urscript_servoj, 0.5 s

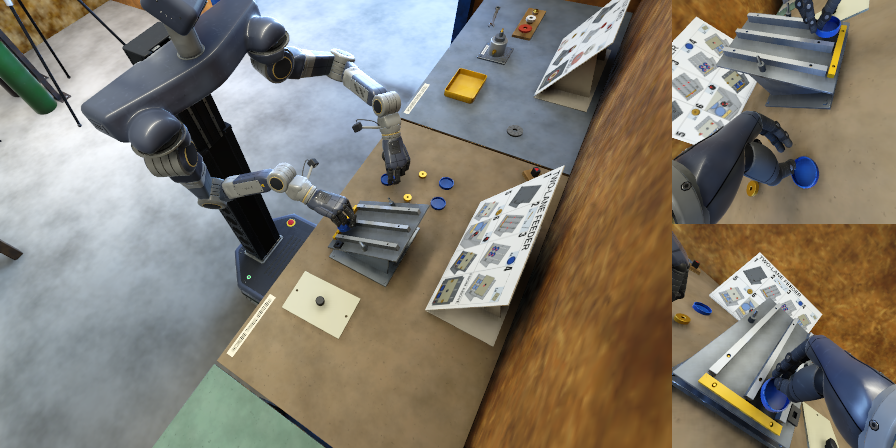R joints 57 -18 -86 115 -41 -48 18, 469 -24 102, 50 0 -87, 86 10 50, 0, tips 16 40 124, 25 50 125, 7 53 125, -10 43 56, -22 41 51. L joints 71 59 -89 98 73 -60 -23, 477 225 51, 0 0 -100, -70 71 0, 18, tips 15 -30 124, 24 -63 125, 6 -64 125, -10 -40 66, -21 -39 60. Torso joints 619. Base. Camera 811 -484 1008, -35 41 -84, 84 53 -10
servoj([1.0031, -0.3164, -1.5030, 2.0040, -0.7080, -0.8392, 0.3122]) # right
rq_move(255) # right
set_thumb([0.016, 0.040, 0.124]) # right
set_index([0.025, 0.050, 0.125]) # right
set_middle([0.007, 0.053, 0.125]) # right
set_ring([-0.010, 0.043, 0.056]) # right
set_little([-0.022, 0.041, 0.051]) # right
servoj([1.2380, 1.0275, -1.5600, 1.7124, 1.2659, -1.0483, -0.3936]) # left
rq_move(208) # left
set_thumb([0.015, -0.030, 0.124]) # left
set_index([0.024, -0.063, 0.125]) # left
set_middle([0.006, -0.064, 0.125]) # left
set_ring([-0.010, -0.040, 0.066]) # left
set_little([-0.021, -0.039, 0.060]) # left
set_torso([0.619])
set_base([0.000, 0.000, 0.0000])

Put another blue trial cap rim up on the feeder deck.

servoj([0.8916, -0.3271, -1.3918, 1.9940, -0.7751, -0.7631, 0.3679]) # right
set_thumb([0.020, 0.055, 0.118]) # right
set_index([0.021, 0.040, 0.122]) # right
set_middle([0.006, 0.047, 0.122]) # right
set_little([-0.021, 0.041, 0.052]) # right
servoj([1.2504, 0.9733, -1.6006, 1.6710, 1.2326, -1.0064, -0.4403]) # left
rq_move(228) # left
set_thumb([0.015, -0.034, 0.124]) # left
set_index([0.024, -0.059, 0.125]) # left
set_middle([0.006, -0.059, 0.125]) # left
set_base([0.000, 0.000, -0.0001])
